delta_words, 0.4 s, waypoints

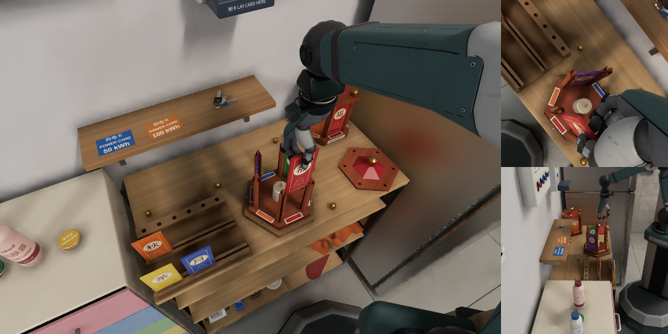R 116 461 344, 34 79 -51, -45 61 65, 0, tips 20 62 114, 23 73 97, 5 74 103. Base. Camera 730, -1 80 60, 100 1 0

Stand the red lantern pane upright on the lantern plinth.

R left 1 down 76t502509493i500498501m500499500 B500500500
